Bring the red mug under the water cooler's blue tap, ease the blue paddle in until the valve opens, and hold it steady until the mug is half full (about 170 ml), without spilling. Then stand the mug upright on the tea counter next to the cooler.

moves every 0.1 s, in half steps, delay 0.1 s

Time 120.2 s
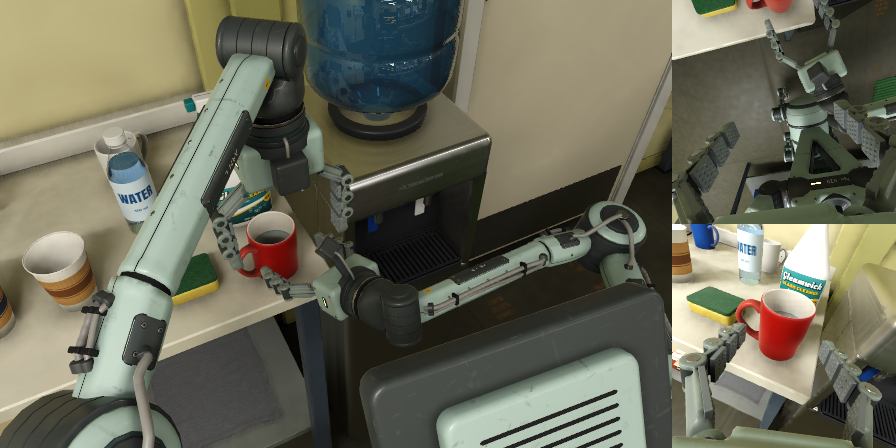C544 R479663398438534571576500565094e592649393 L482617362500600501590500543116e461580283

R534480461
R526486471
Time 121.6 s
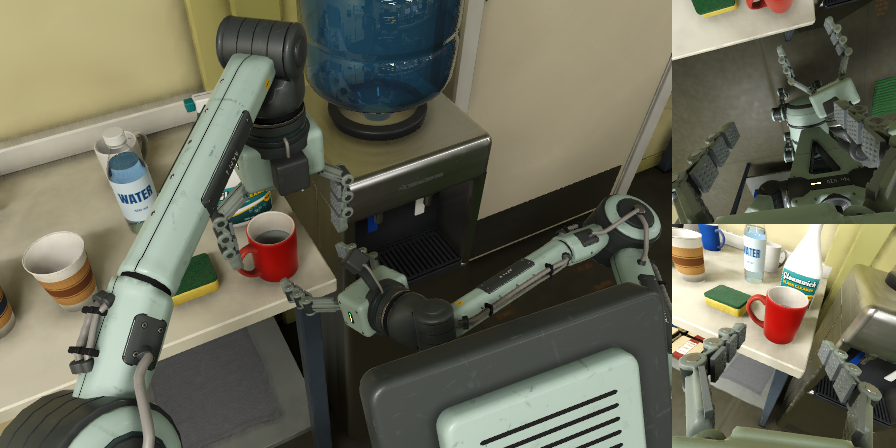C544 R486659389439535571576500565094e595645392 L482617362500600501590500543116e461580283

hold
hold
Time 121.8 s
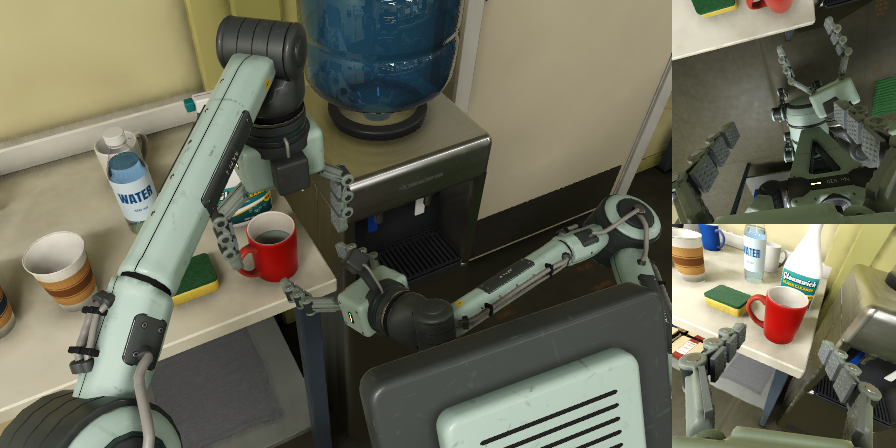C544 R486659389439535571576500565094e595645392 L482617362500600501590500543116e461580283

hold
hold
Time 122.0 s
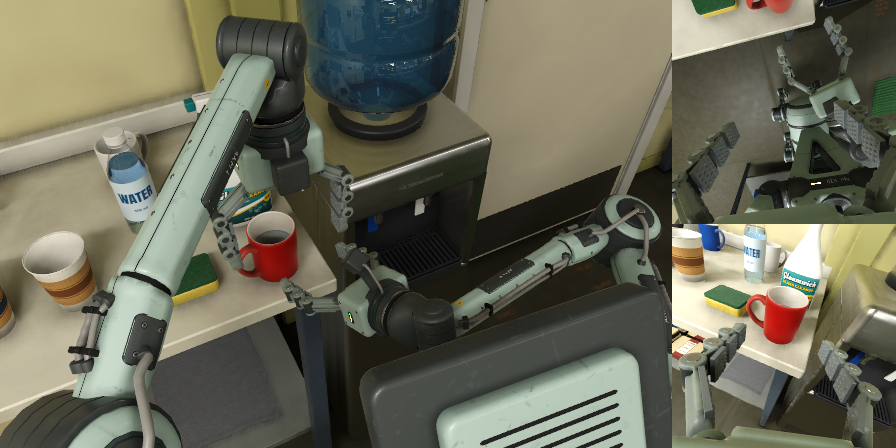C544 R486659389439535571576500565094e595645392 L482617362500600501590500543116e461580283

hold
